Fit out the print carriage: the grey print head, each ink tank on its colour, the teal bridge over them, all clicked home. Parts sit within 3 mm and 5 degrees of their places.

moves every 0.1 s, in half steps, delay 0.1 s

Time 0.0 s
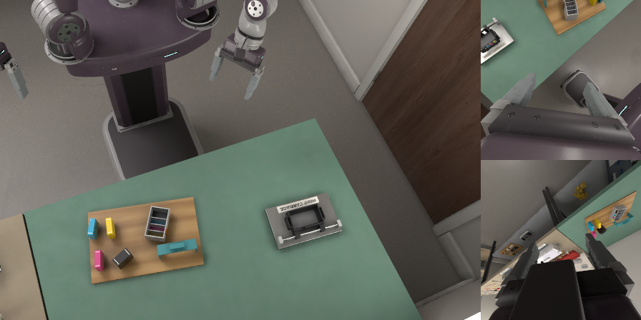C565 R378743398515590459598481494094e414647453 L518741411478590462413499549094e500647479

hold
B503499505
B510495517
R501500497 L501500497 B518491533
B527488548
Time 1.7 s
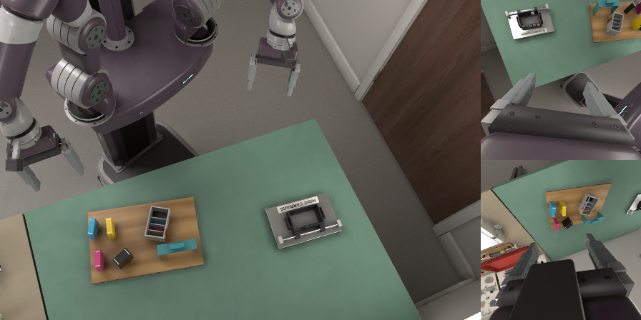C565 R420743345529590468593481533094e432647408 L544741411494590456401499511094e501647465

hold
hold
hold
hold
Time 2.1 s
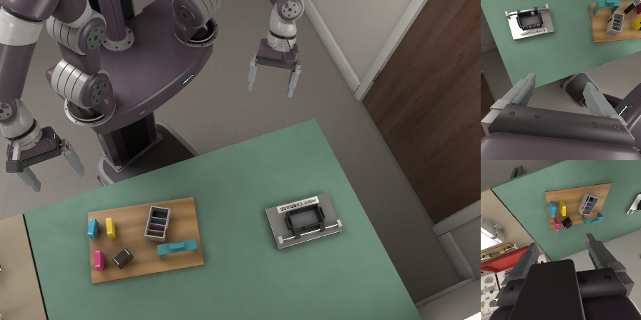C565 R421743344529590468593481533094e432647408 L545741410494590457401499511094e501647465

L509498511500494500500
L523500522500488500500
L536500536500482500500
L545500545500476500500
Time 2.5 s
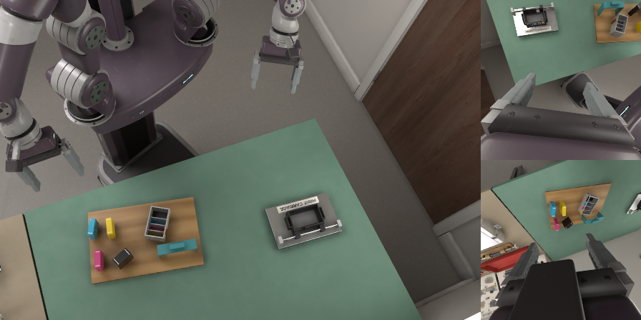C565 R420743344529590468593481533094e432647408 L548741414497590456400499505094e501647466

L546500552500474500500
L544500553502474499500
L534498546502478499500
L524498533502484499500
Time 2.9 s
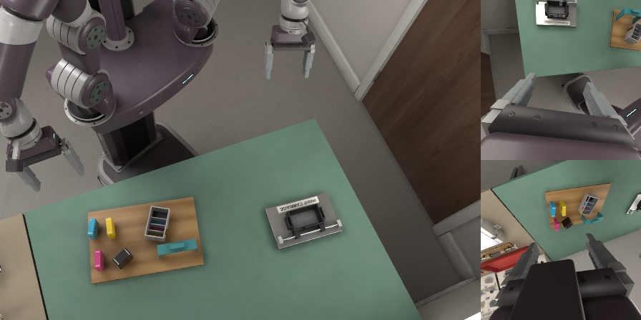C565 R420743344529590468593481533094e432647408 L557741425504590456401498486094e502647467

L512500517
hold
hold
hold
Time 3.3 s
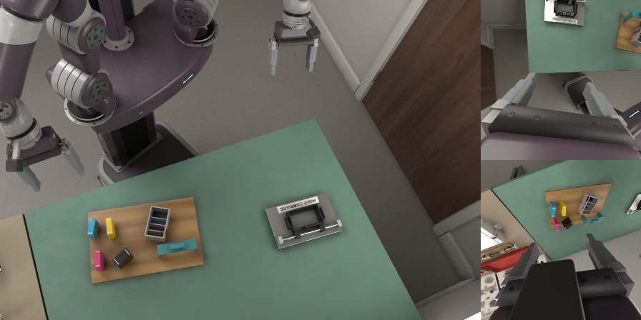C565 R420743344529590468593481533094e432647408 L560741428507590457402498481094e502647468

R498502501501498502500
R494512505501486511500
R486528513501464526500
R475544518501440541500
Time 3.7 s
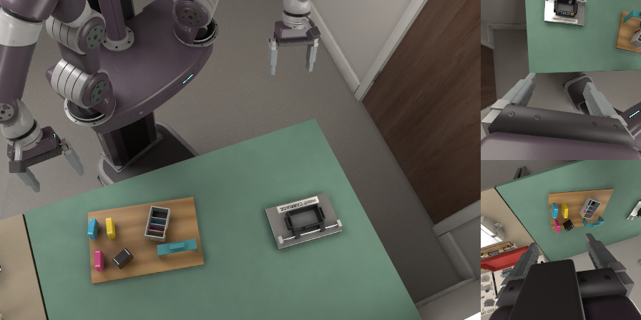C565 R419745345526592471591487540094e432647408 L560741428507590457402499481094e502647468

R466554513500414553500
R462556500498386563500
R469552479493362567500
R490544458489344567500
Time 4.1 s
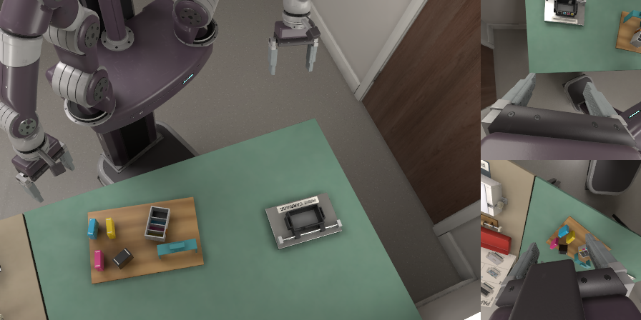C565 R413757346503598480539517591094e428648401 L560741428507590457402499481094e502647468

R524538443484330560500
R567534439479324551500
R605532450476328539500
R631528473477338526500
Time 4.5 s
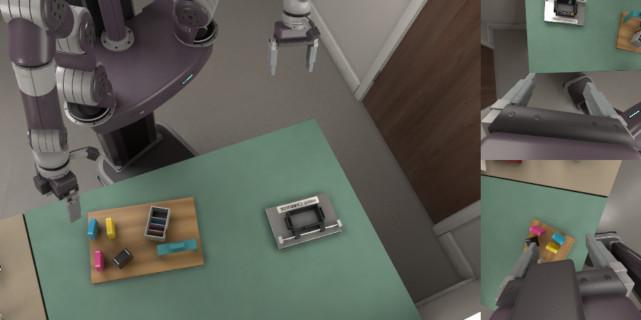C565 R421765334496593464419518556094e427650390 L560741428507590457402499481094e502647468

R635526502478358514500
R621522524482382504500
R593514530487412500500
R558506526492448497500
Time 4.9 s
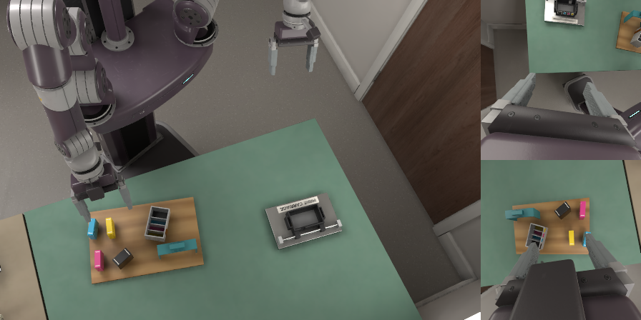C565 R448770335526588460409509460094e430654382 L560741428507590457402499481094e502647468

R525502515498478495500
R505500506500494496500
R500500500
R500500500500500500500
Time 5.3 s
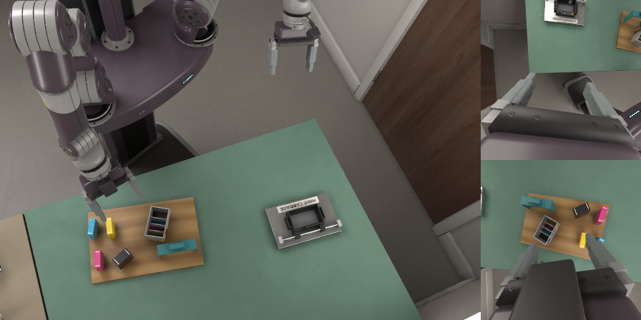C565 R454771337533587463417509446094e431655380 L560741428507590457402499481094e502647468

hold
R503500501497496499500
R506504499495492498500
R514508498492484497500e499514489
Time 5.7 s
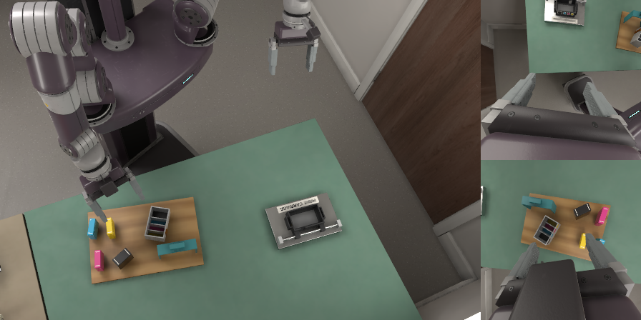C565 R454771337534586463418509444094e431655379 L560741428507590457402499481094e502647468

R521510497489476494500e500520485 Le496504502
R525512497486472493500
R526514499486470493500
R526516499487470491500
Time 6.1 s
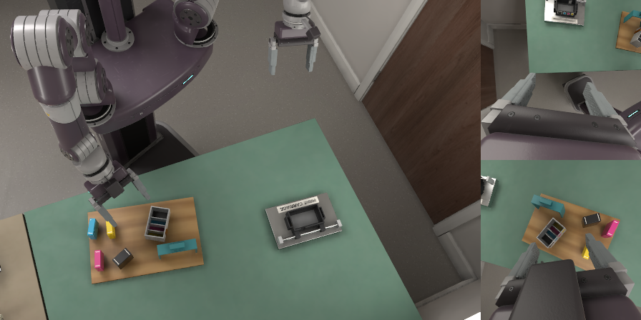C565 R459774337544581462430506429094e431659376 L560741428507590457402499481094e502647468

R528516498488470488500
R528514498488470488500
R526514499488470488500
R527514496490468487500
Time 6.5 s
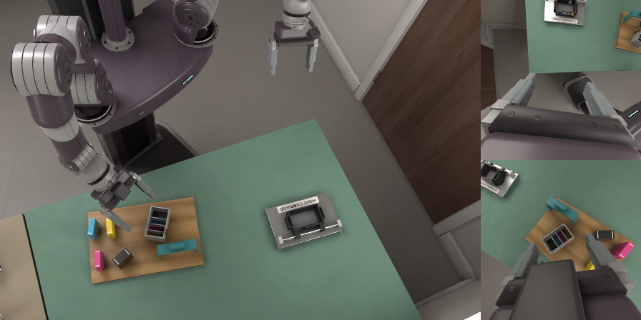C565 R465778336559574467448503415094e430666366 L560741428507590457402499481094e502647468

R528516498490468487500
R528516498491470484500
R526514499493472484500
R526514499493472485500
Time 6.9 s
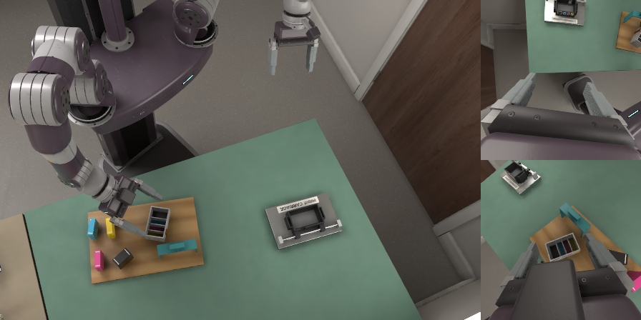C565 R471782336573565478470501405094e429674356 L560741428507590457402499481094e502647468

R526514499493472485500
R518518501495480489500
R507524501498490495500
R503518501
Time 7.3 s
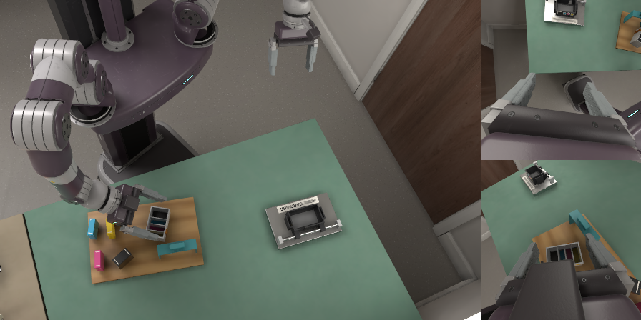C565 R476786336581558489487499401094e428682348 L560741428507590457402499481094e502647468

hold
R498498501500500500500
hold
hold
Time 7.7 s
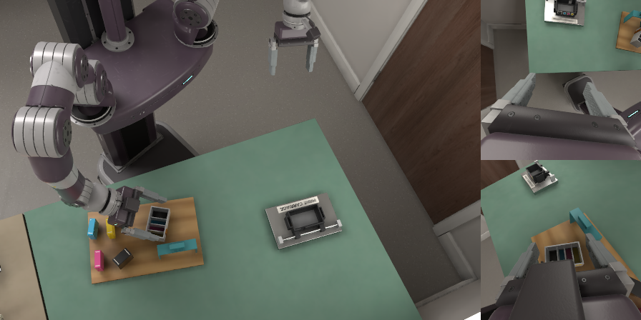C565 R476787335581557490488499401094e428685346 L560741428507590457402499481094e502647468

hold
hold
hold
R499496503
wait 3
R499508503
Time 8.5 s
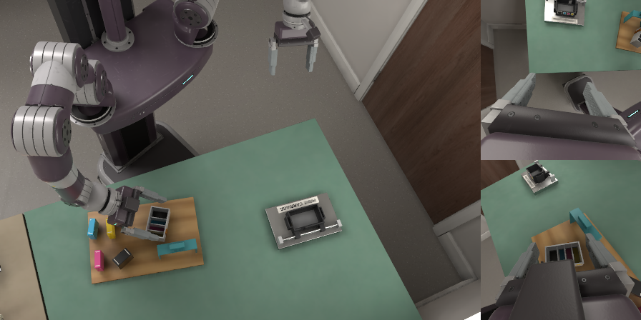C565 R476787336581557490488499401094e428685346 L560741428507590457402499481094e502647468

R500518504
R500530504
R499536503
R499532503
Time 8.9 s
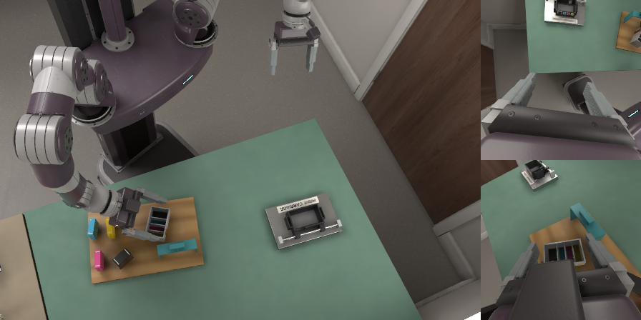C565 R476792336582557490488499401094e428689344 L560741428507590457402499481094e502647468

R499522503
R498510501500502500500
hold
hold
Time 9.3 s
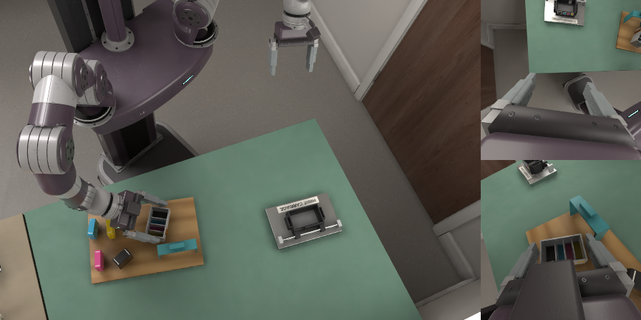C565 R476797336582557489488499401094e428694342 L560741428507590457402499481094e502647468

R499498503500500500460
R499498503500500500460
R499498503500500500460
R501498502500500500490
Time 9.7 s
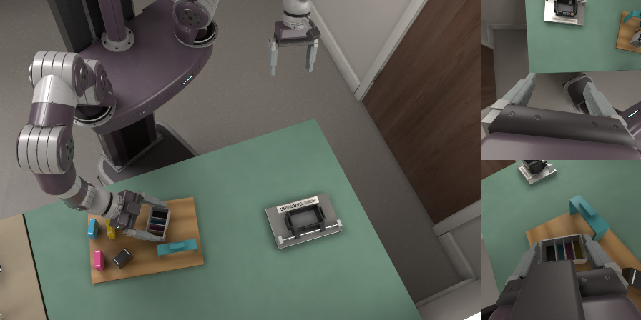C565 R476796336582557489487500401085e428694342 L560741428507590457402499481094e502647468

R500498500500500500490
R498498501500500500490
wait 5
R501482502
R501460502
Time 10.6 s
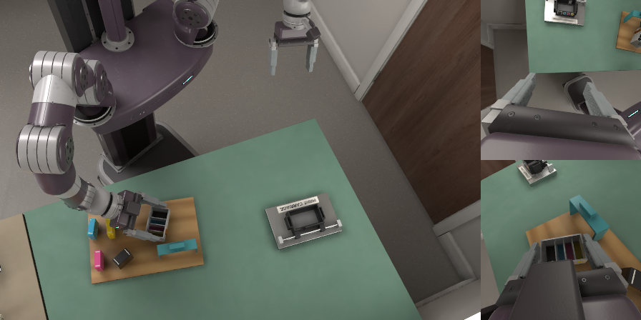C565 R476796336582557489487500401085e428694342 L560741428507590457402499481094e502647468

R505432502500502500500
R517416503500504500500
R552436503500514500500 L500498504
R585466503499526498500
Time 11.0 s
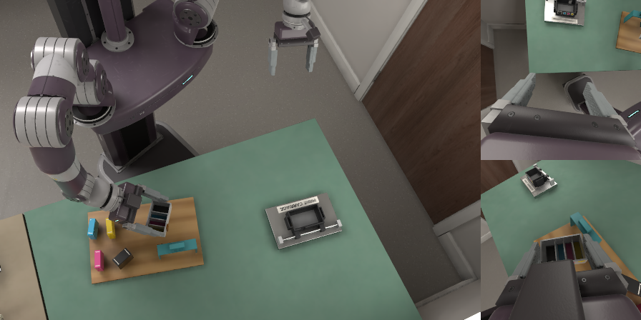C565 R479782336580558486484499401085e430681349 L560741428507590457402499481094e502647468

R601486504499532498500
R602496506499532498500
R600500507500532500500
R599498505500534500500
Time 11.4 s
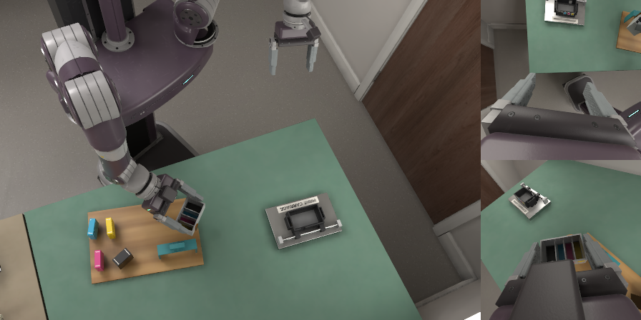C565 R501780337575557468461500408085e450677360 L560741428507590457402499481094e502647468

R599498505499534498500
R602498506497532499500
R602498506500532500500
R602498506500534500500
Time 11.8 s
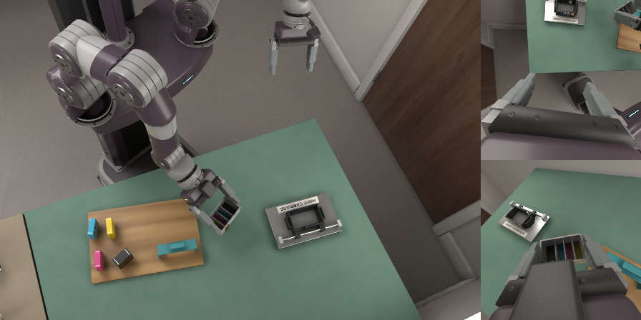C565 R523780337565557450440499420085e469679374 L560741428507590457402499481094e502647468

R602498506500532500500
R603500508500532500500
R603500508499532498500
R603498508499532498500
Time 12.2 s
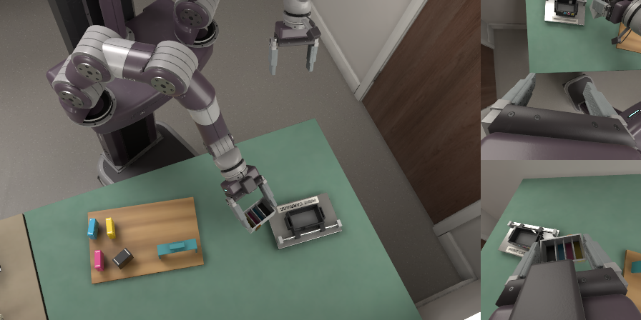C565 R546780338550557435421499438085e484684384 L560741428507590457402499481094e502647468

R603498508499530498500
R603498508501530497500
R599498505499530498500
R591502507499528498500
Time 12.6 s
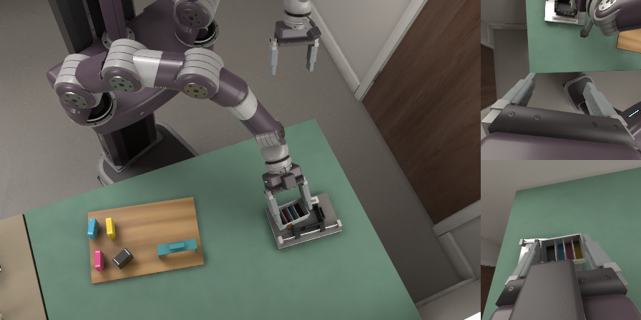C565 R568780339533557425409500460085e498696390 L560741428507590457402499481094e501647468

R560516506501516497500
R526526504499506498500
R505516502
hold
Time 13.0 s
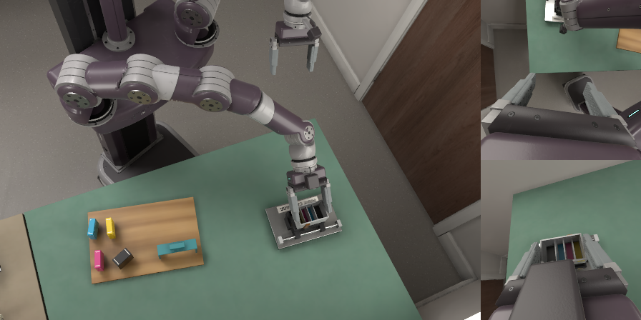C565 R579784340524557421404500471085e506714393 L560741428507590457402499481094e501647468

hold
R497500499
hold
R496504502
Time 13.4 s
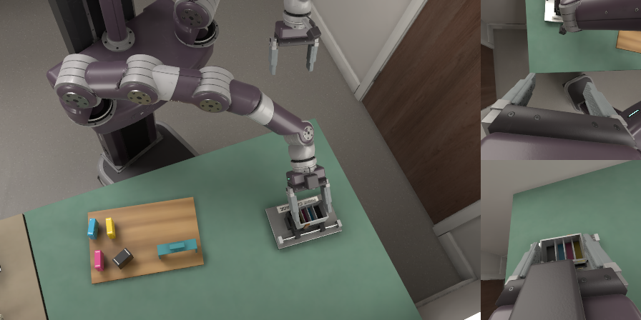C565 R579784340525556421405500470085e506715393 L560741428507590457402499481094e501647468

R495508504500502500500
R495514504
R497516503
R496522502
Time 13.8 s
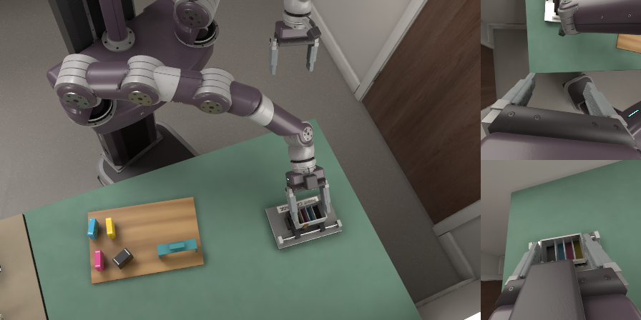C565 R579787341524556421404500471085e507717394 L560741428507590457402499481094e501647468

R496528502
R498540501
R499530498
R497520499
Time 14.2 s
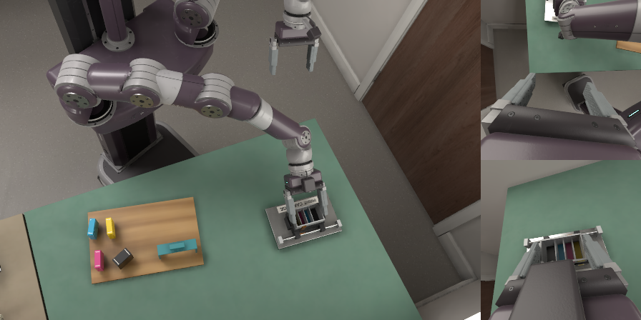C565 R579793341523556421404499471085e507722394 L560741428507590457402498481094e502647468

R497524499
R497524499
R497522499
R497510499
